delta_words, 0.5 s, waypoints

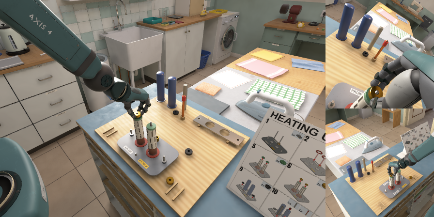R -100 407 522, -10 98 15, 83 0 56, 16, tips 8 30 123, 24 59 125, 7 62 126. Base. Camera 592, -1 60 80, 100 2 0

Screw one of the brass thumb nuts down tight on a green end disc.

R right 1 down 2 near 3 tipaway 12 cw 16 tipleft 6 close 15t515522492i498491496m498484493 B500500500
